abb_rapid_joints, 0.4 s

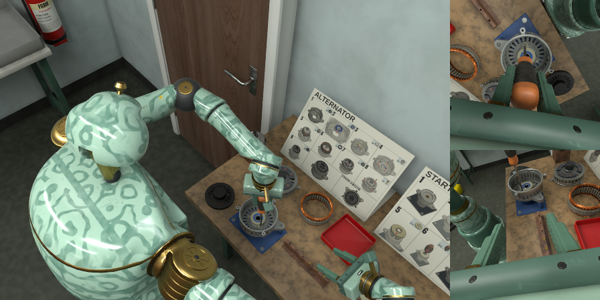R joints 60 75 -80 76 -58 94 -138, 396 -376 223, -1 88 -48, 100 1 -1, 60. L joints 99 -12 -107 79 -106 88 -78, 379 -123 233, 2 1 -100, -64 76 0, 29. Torso joints 461. Base. Camera -71 -521 1283, 38 47 -80, 76 -65 -3
T_ROB_R: MoveAbsJ [60.2,74.5,-80.2,75.8,-58.1,94.2,-137.9], vmax, fine, tool0;
T_ROB_R: g_MoveTo 59.7;
T_ROB_L: MoveAbsJ [99.3,-11.8,-107.2,78.5,-106.5,88.0,-77.6], vmax, fine, tool0;
T_ROB_L: g_MoveTo 29.0;
Set_torso [461.3];
Set_base [0.0,0.0,0.0];

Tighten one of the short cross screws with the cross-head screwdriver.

T_ROB_L: MoveAbsJ [96.5,-11.0,-104.2,78.4,-111.0,91.6,-26.8], vmax, fine, tool0;
T_ROB_L: g_MoveTo 0.0;
Set_base [0.0,0.1,0.0];
